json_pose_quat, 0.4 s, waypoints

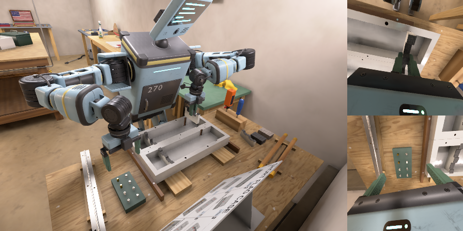R 436 -381 158, 1 0 -100, -17 99 0, 110. L 300 77 138, 0 0 -100, -1 100 0, 14. Base. Camera 887 -519 643, -66 52 -54, 59 81 6
{"right": {"position": [0.436, -0.381, 0.158], "rotation": [0.004, -0.086, 0.996, -0.001], "gripper": 0.110}, "left": {"position": [0.300, 0.077, 0.138], "rotation": [0.002, -0.003, 1.000, 0.000], "gripper": 0.014}, "base": [0.000, 0.000, 0.000]}

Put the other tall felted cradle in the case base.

{"left": {"position": [0.301, 0.076, 0.130], "gripper": 0.000}}
